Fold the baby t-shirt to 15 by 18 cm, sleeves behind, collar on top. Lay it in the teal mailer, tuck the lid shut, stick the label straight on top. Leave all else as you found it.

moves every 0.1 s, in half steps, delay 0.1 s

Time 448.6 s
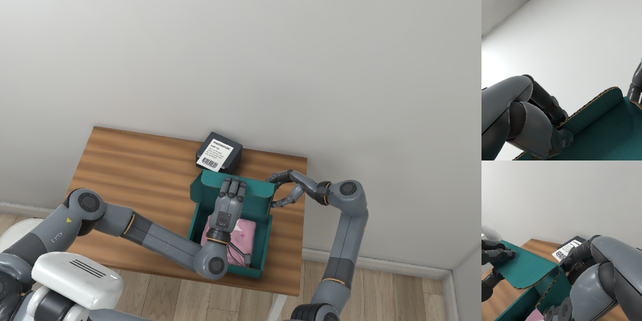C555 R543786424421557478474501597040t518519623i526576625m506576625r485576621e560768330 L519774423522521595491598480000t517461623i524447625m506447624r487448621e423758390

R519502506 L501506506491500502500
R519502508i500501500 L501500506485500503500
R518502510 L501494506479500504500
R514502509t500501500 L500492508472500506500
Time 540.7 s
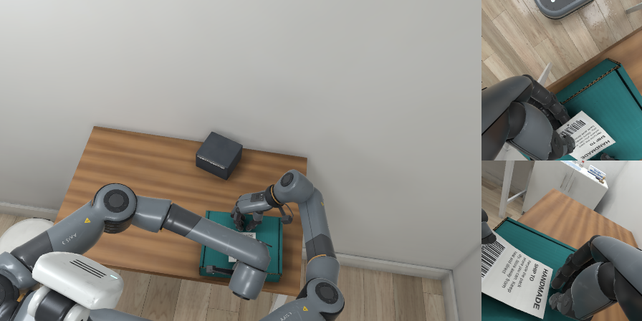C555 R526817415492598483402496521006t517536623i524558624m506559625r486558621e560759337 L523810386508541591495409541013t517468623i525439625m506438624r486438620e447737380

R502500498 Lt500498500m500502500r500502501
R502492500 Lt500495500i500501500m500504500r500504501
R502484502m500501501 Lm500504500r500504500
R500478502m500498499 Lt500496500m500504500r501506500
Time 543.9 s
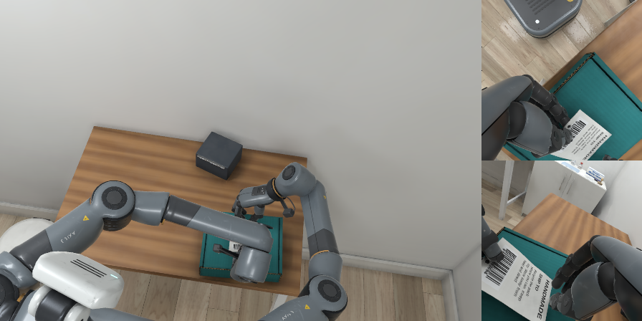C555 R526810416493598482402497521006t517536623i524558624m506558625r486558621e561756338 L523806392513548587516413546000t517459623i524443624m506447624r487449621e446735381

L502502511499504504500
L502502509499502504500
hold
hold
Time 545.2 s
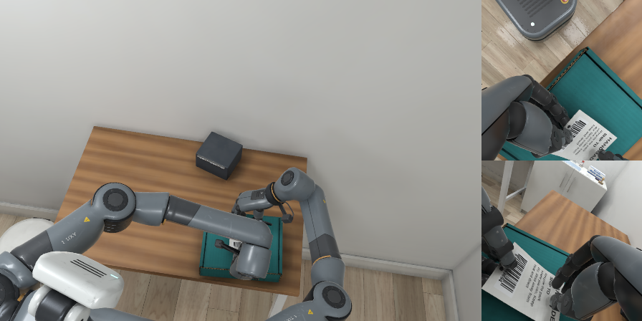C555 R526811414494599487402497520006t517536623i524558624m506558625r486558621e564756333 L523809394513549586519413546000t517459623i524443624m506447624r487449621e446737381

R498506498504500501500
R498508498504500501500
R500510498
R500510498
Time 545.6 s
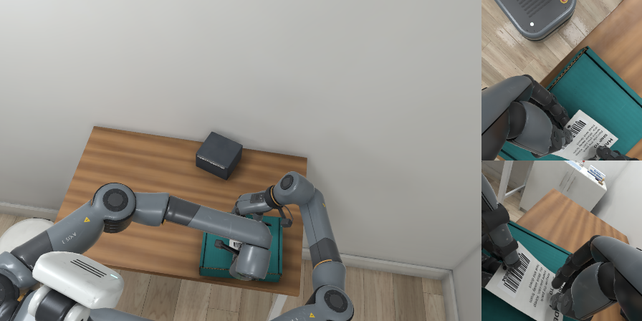C555 R525813413494599490402497520006t517536623i524558624m506558625r486558621e564757332 L523810394514549586520413546000t517459623i524443624m506447624r487449621e446737381

R500510498
R498512500
R498512500
R500510500
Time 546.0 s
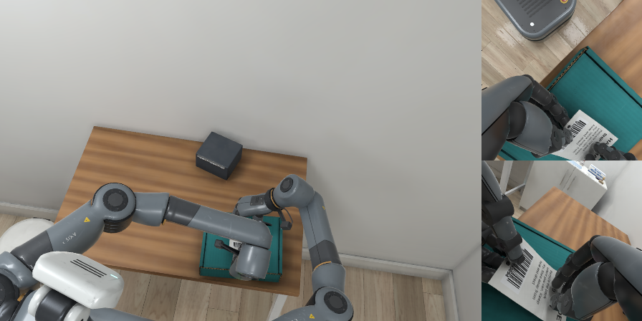C555 R525815413494599490402497520006t517536623i524558624m506558625r486558621e564758332 L523810394514549586520413546000t517459623i524443624m506447624r487449621e446737381

R500508500
R498506500
hold
Li500500501
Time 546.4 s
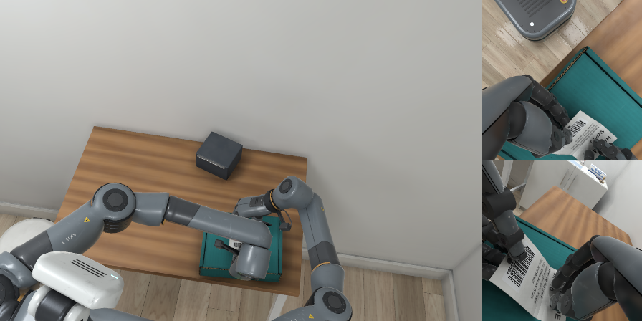C555 R525817413494599490402496520005t517536623i524558624m506557624r486558621e564758332 L523809394514549586520413546000t517459623i524443624m506446624r487449621e446737381

hold
hold
Li500502499
Lm500503499
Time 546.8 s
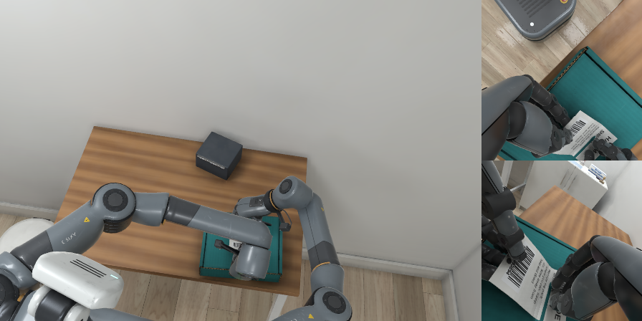C555 R525817413494599490402496520005t517536623i524558624m506557624r486558621e564758332 L523810394514549586520413546000t517459623i524442625m506446624r487449621e446737381

Lt500498499i500501499m500502499
Lt500499500i500500501m500501500
Rt501501500m500502501 Lt500501500i500499501m500499500r500499500
Lt500501500i500498500m500498500r500498500
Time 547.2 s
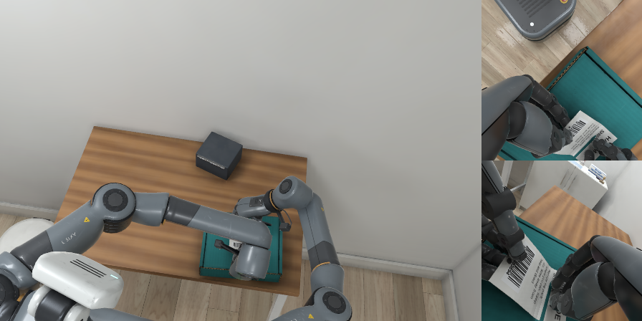C555 R525817413494599490402496520005t517536623i524558624m506557624r486558621e564758332 L523810394514549586520413546000t517459623i524442625m506446624r487449621e446737381

L500500500t500502500i500497500m500497500r500497500
Lt500503500i500497500m500497500r500497500
Rt499499500 Lt500507500i501495500m500493500r499493500
Lt500508500i500495500m500491500r499490500
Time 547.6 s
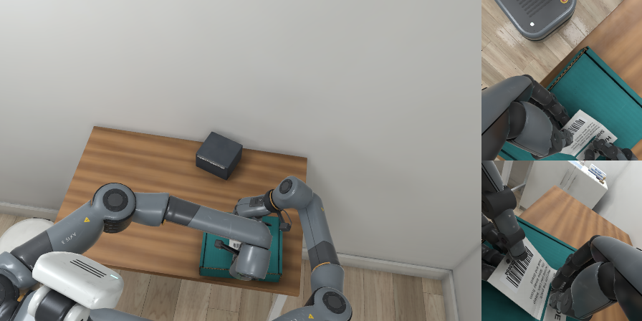C555 R525817413494599490402496520004t517536623i524558624m506557624r486558621e564758332 L523810394514549586520413546004t517462623i525439625m506443624r487446621e446737381

Lm500491500r499492500
hold
Lm500499500
Lt500501500m500502500
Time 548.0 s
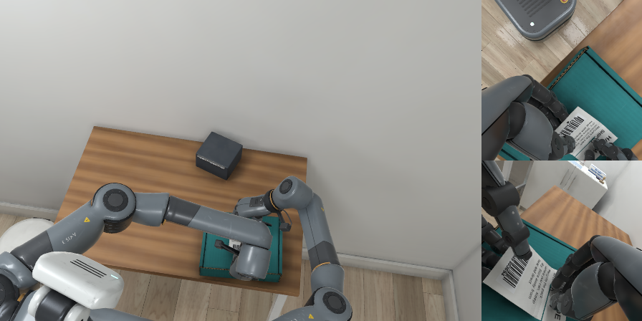C555 R525817413494599490402496520005t517536623i524558624m506557624r486558621e564758332 L523810394514549586520413546017t517468623i525435625m506434624r486437621e446737381

Rm500502502 Li500500499m500503500
hold
hold
Lt500501501
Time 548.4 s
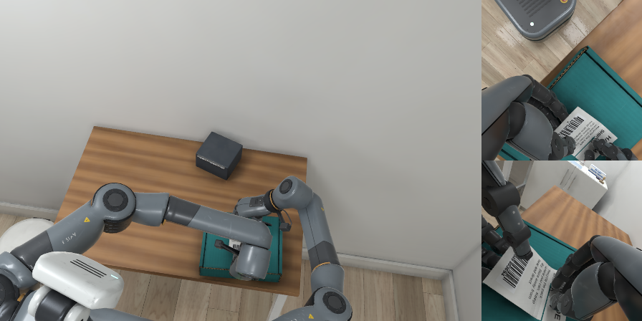C555 R525817413494599490402496520005t516536623i524558624m506557625r486558621e564758332 L523810394514549586520413546017t517469623i525435624m506437624r486437621e446737381

Rm500503501
hold
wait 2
L499502496
L499502494i500501501
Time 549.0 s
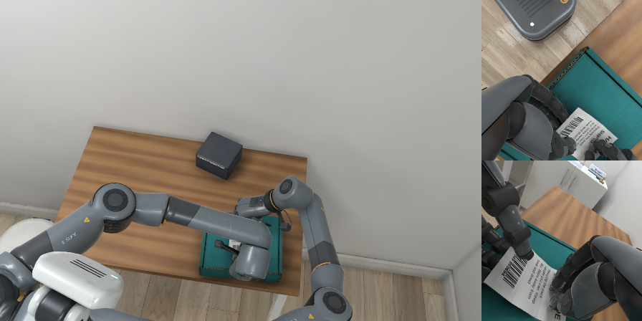C555 R525817413494599490402496520006t516536623i524558624m506557624r486558621e564758332 L523810394514549586520413546018t517470624i525435624m506437624r486437621e446737381

Rm500503502 L499502494i500502501
L499502494
L499502494
L499502494
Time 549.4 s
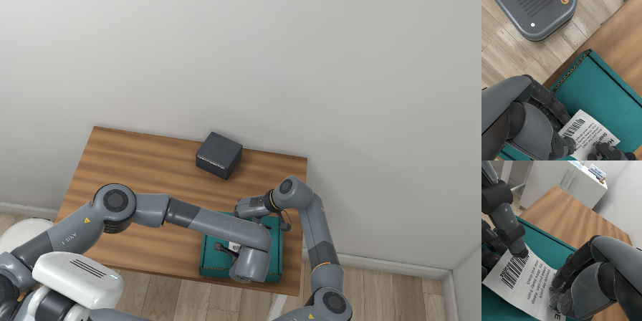C555 R525817413494599491402496520005t516536623i524558624m506557625r486558621e564758332 L523810392514549586520413546017t517470624i525437625m506437624r486437621e446737381

hold
hold
hold
L500502498
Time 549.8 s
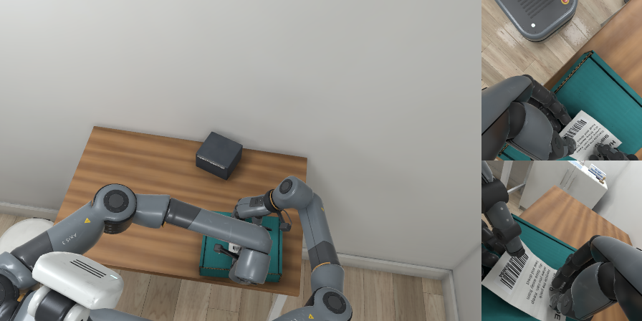C555 R525817413494599491402496520005t516536623i524558624m506557625r486558621e564758332 L523810391514549586520413546017t517470624i525437625m506437624r486437621e447737381

L501502494
Rm500504501 L500500492
L500500492
L500500492
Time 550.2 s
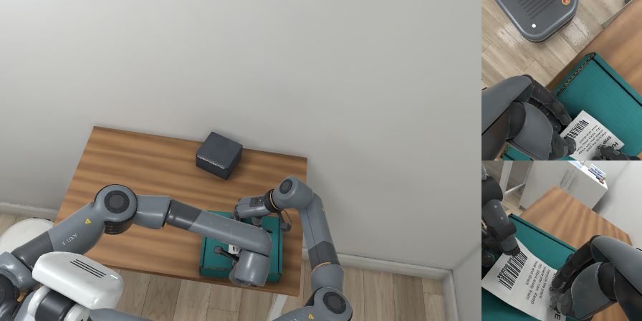C555 R525817413494599491402496520006t516536623i524558624m506558624r486558621e564758332 L523810390514549586520413546017t517470624i525437625m506437624r486437621e447737380

L498498489
Rm500503502 L499498487
L499498485
L499496484
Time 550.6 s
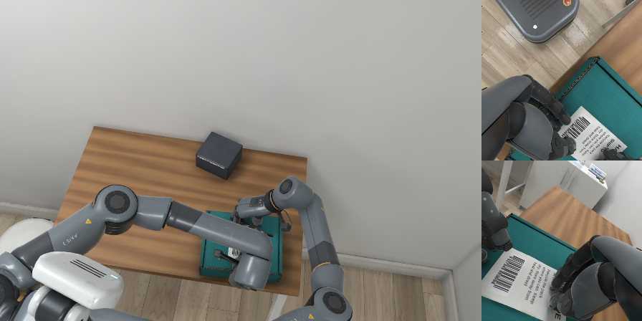C555 R525817413494599490402496520006t516536623i524558624m506558624r486558621e564758332 L523810387514549586520413546017t517470624i525437625m506437624r486437621e447737380

L499494484
hold
hold
Rm500503502
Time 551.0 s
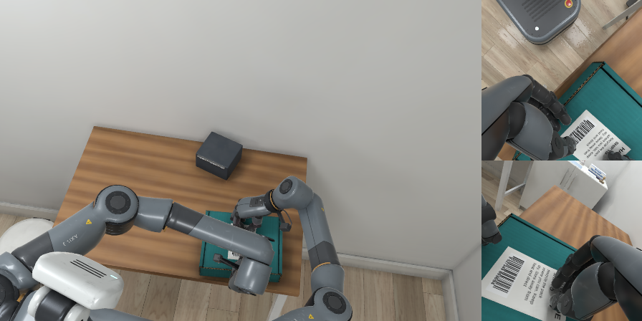C555 R525817413494599490402496520006t516536623i524558624m506558625r486558621e564758332 L523809385514549586520413546017t517470624i525437625m506437624r486437621e448737379

L500500500
L498498500t500502500i500498500m500498501r500497500
L498492498t500507500i501492500m500492500r499492500
L497486495t500513500i501487500m500487500r499488500
L495482493t500517500i502483500m500484500r499490500
L493478494t500517500i502484500m500485500r499486500
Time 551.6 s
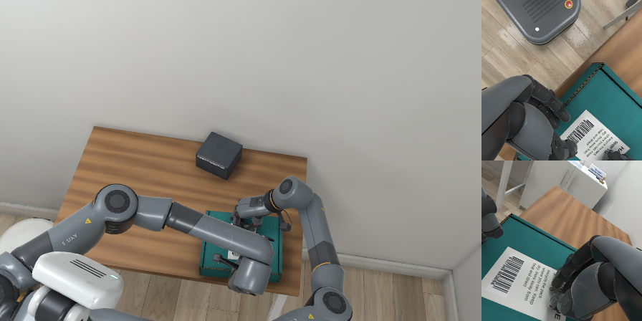C555 R525817413494599491402496520006t516536623i524558624m506558625r486558621e564758332 L522807384514549586520413546035t517479624i526427625m506427625r485427621e447735380

L489478494m500489500r499488500
L487478493
R500498500497500497500 L484478497m500498500
R500492500495500497500 L484480501
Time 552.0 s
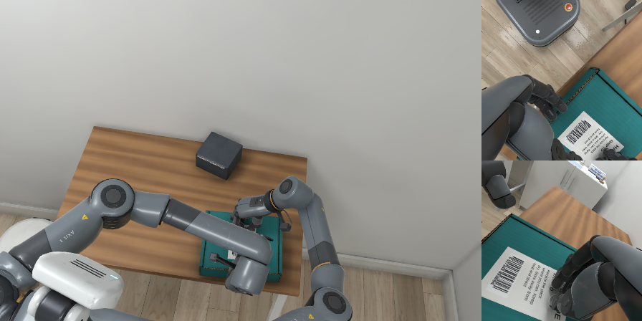C555 R525817413495599490402497520006t516536623i524558624m506558625r486558621e564758332 L520802382514549586520413546062t517493624i527414625m506414625r484415621e445732382

R496490499 L479482502500500498500
R495488497498498500500m500499499 L475482503501500496500e475492519
R488490491m500497498 L471480504501502496500e469490522
R478494487 L464482504501502496500e464488523
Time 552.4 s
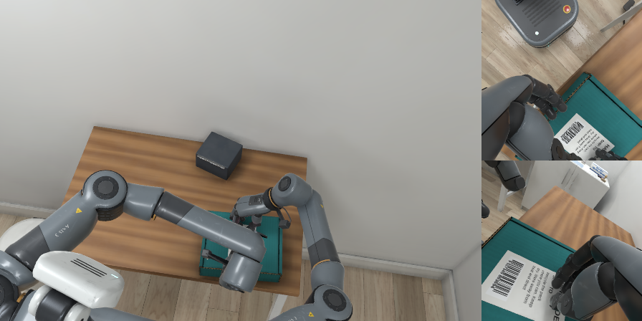C555 R525814412496599488402498520007t516536623i524558624m506560626r486558621e564756333 L515798383516548586518413546063t517493624i527414625m506414625r484414621e440729386

R477500485 L458482505
R478502487 L454482506500500498500
R486504491 L449484507501502496500
R493508494 L443486508503502497500
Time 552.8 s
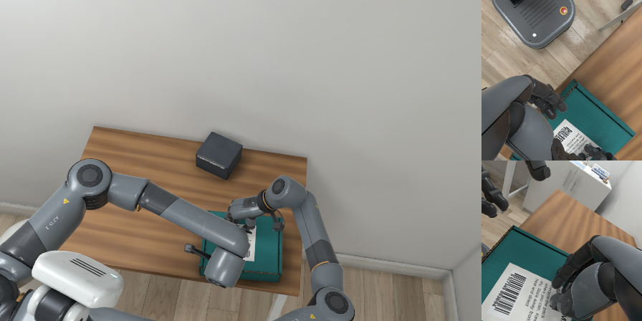C555 R520815410496599488402498520006t516536623i524558624m506558624r486558621e565757331 L506794384518547586517412545063t517493624i527414625m506414625r484414621e430726392

R497510497 L439486509503500497500
R498510500 L439488509500500498500
R500508500 L438490511500500498500
R500506500 L436492511500500498500
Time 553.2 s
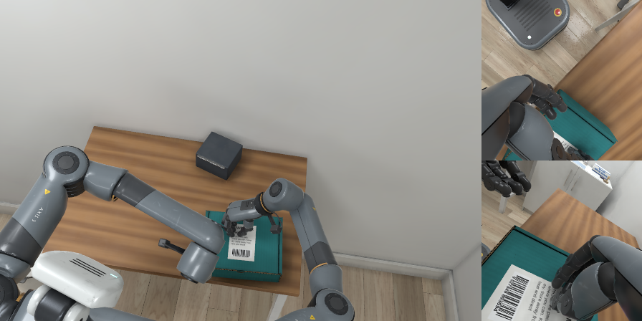C555 R519816409496599488402498520006t516536623i524558624m506558624r486558621e565757331 L494791386521546586515411543063t517493624i527414625m506414625r484414621e420723395

R500504500 L436492511500500498500
R500504500 L438494511500502498500
L440496512500502498500
Rm500501501 L445498510500500498500
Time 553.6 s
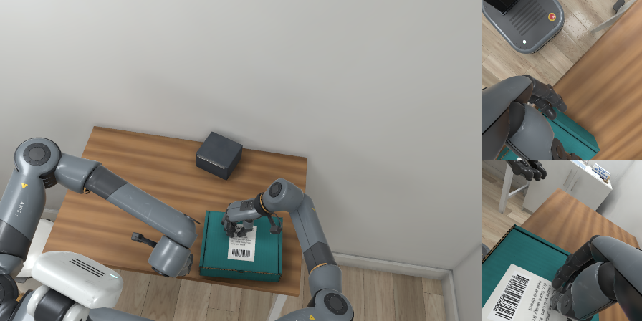C555 R519817409496599488402498520005t516536623i524558624m506557624r486558621e564758331 L478789389523545586513411543063t517493624i527414625m506414625r484414621e401720398

L451498510
L458500507
L474500505500500500500
hold
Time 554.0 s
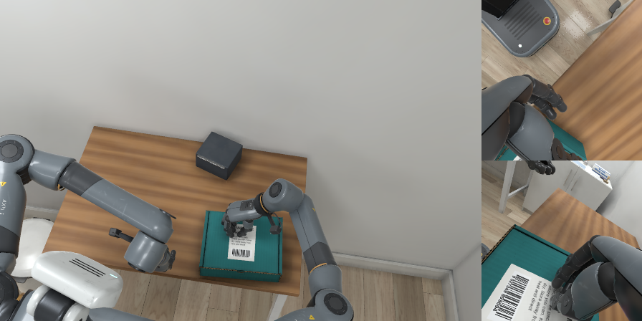C555 R519817409496599488402498520005t516536623i524558624m506557624r486558621e564758331 L469789390524545586512410543063t517493624i527414625m506414625r484414621e392719398

Rm500502502
hold
hold
hold
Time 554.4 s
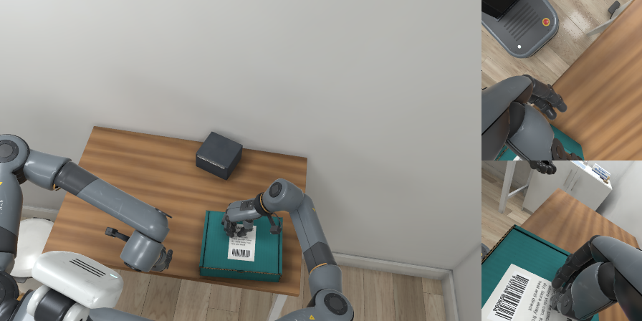C555 R519817409496599488402498520005t516536623i524558624m506557624r486558621e564758331 L468789390524544586512410543063t517493624i527414625m506414625r484414621e391719397

Rm500503501 L500500502
L502500502
L502500502
hold
hold
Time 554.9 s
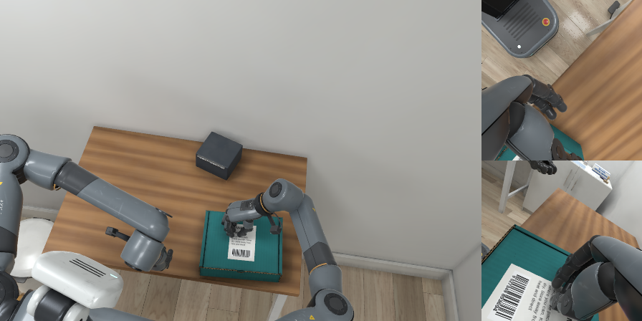C555 R519817409496599488402498520005t516536623i524558624m506557624r486558621e564758331 L468789391524544586512410543063t517493624i527414625m506414625r484414621e391719397

R500498500m500503502
R500492498
R499488496
R500488490m500499499
R498490479
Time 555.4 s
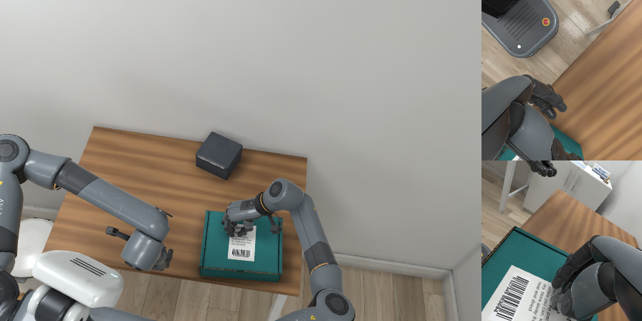C555 R519815408496599488402498520007t516536623i524558624m506560626r486558621e566757330 L468789391524545586512410543063t517493624i527414625m506414625r484414621e391719397

R497494469m500498499
R499498465
R498500463
R498500463
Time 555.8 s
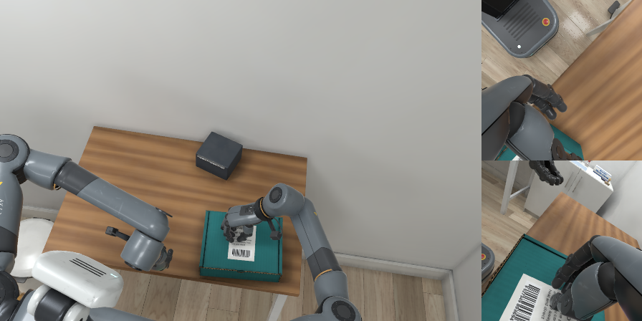C555 R519814402496599488402498520006t516536623i524558624m506558625r486558621e569755323 L468789391524545586512410543063t517493624i527414625m506414625r484414621e391719397

R499502467
R499506475
R499510485
R499510494
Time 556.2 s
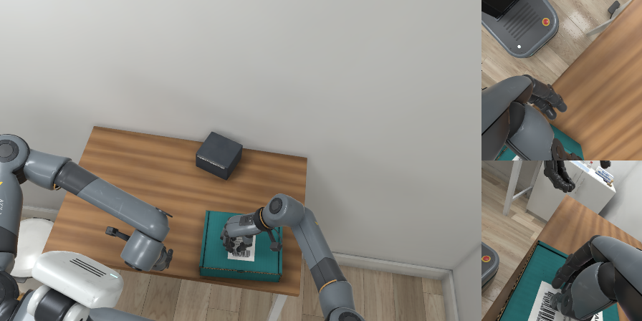C555 R518815395496599488402498520006t516536623i524558624m506558625r486558621e571755319 L468789391524544586512410543063t517493624i527414625m506414625r484414621e391719397

R500510498
R500508500
R500506500
R500504500
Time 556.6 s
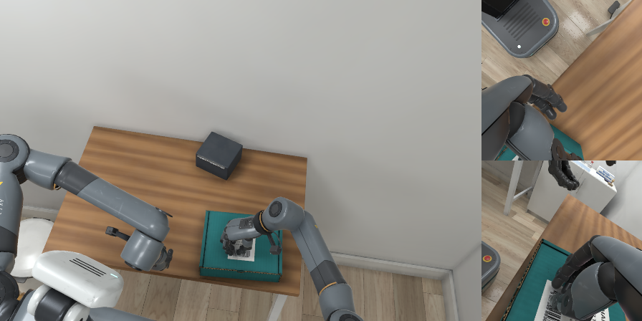C555 R518817395496599488402498520005t516536623i524558624m506557625r486558621e571755319 L468789391524544586512410543063t517493624i527414625m506414625r484414621e391719397

R500504500
hold
Rm500501500
R502498500
R502492500
R502486500
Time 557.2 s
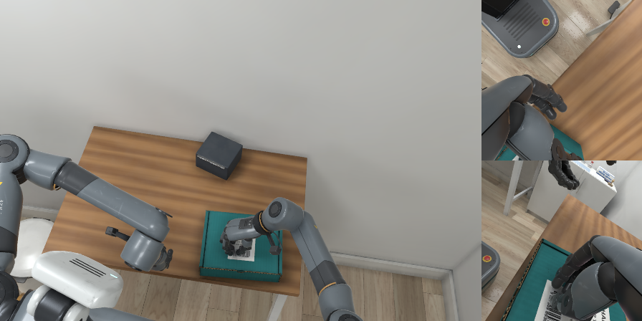C555 R518817395496599488402498520006t516536623i524558624m506558624r486558621e571755319 L468789391524544586512410543063t517493624i527414625m506414625r484414621e391719397

R504486499
R513490499
R521494498
R525500499
